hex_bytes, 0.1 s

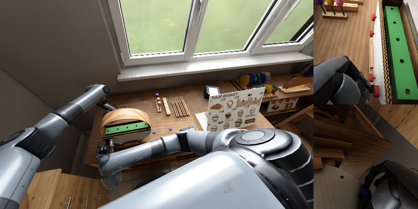R -284 606 220, -17 6 98, -74 65 -17, 9, tips 17 28 108, 25 62 109, 6 44 65, -13 42 58. L -304 607 341, -18 74 -65, -71 -55 -43, 0, tips 24 -44 81, 24 -48 124, 6 -44 75, -13 -40 67. Base. Head -22 51. Camera 744, 0 77 63, 100 0 0

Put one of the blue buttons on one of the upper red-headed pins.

807810803800800800FFF800800800800800800800800800800800800800800800800800800FFF800800800800800800800800800800800800800800800800800
